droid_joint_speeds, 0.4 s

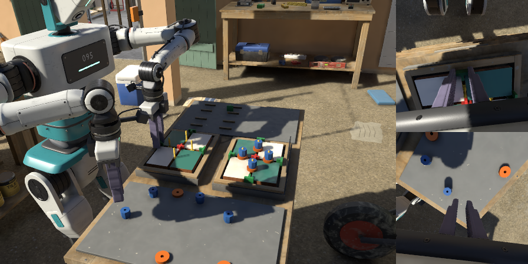R joints 94 57 -86 96 -87 97 2, 477 -321 126, 0 0 -100, 60 -80 0, 18. L joints 97 20 -101 111 93 -80 98, 365 36 52, 0 1 -100, -14 99 1, 27. Torso joints 368. Camera 969 -827 659, -40 78 -48, 90 44 -4

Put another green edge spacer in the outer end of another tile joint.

[0.00, 0.00, 0.00, 0.00, 0.00, 0.00, 0.00, 0.86, 0.00, 0.00, 0.00, 0.00, 0.00, 0.00, 0.00, 0.71, 0.000]
